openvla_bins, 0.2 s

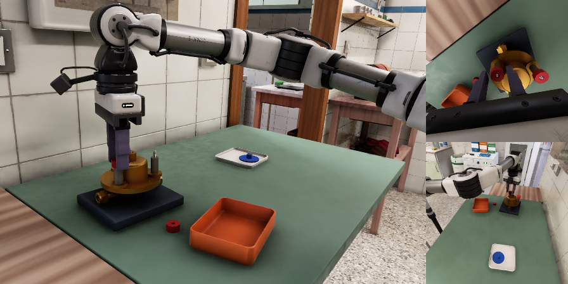R -169 30 596, -5 96 28, -54 -26 80, 35. Base. Camera 1183, 5 -96 -29

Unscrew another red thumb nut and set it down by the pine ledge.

128 128 128 123 209 152 81 128 128 128
